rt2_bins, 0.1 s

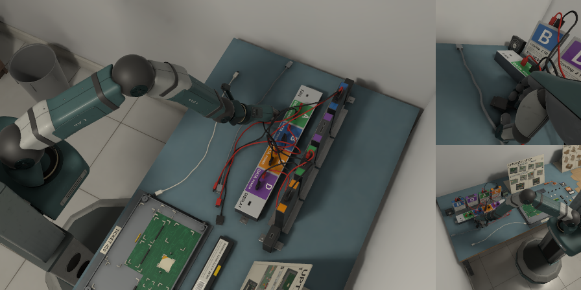R 593 -394 -4, 30 13 -95, 48 -88 3, 17, tips 15 25 105, 17 70 108, 6 44 74. Base. Camera -134 -765 1431, 35 28 -89, 50 -87 -7

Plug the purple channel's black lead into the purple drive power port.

0 128 128 128 130 128 127 208 128 128 128 128 128 128 128 128 128 128 128 128
